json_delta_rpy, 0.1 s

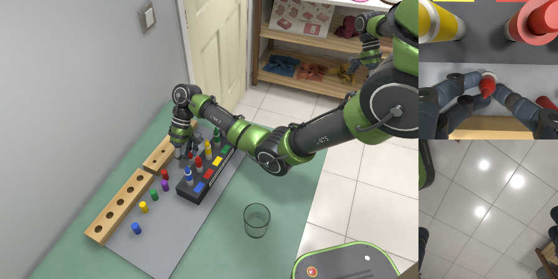R 660 -186 82, 0 0 -100, 100 0 0, 126, tips 0 -75 146, 12 74 147, -12 74 147. L 476 574 75, -2 -7 -100, -68 73 -4, 4, tips 0 12 144, 12 -15 147, -12 -4 144. Base. Camera -204 572 935, 64 -8 -76, -21 -98 -8

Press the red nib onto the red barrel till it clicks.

{"left": {"position": {"x": -8.2, "y": -3.3, "z": 17.9}, "rotation": {"roll": -0.5, "pitch": -0.3, "yaw": -3.2}, "grip": 0.00, "index": {"index_x": 0.0, "index_y": 1.5, "index_z": -0.7}}}
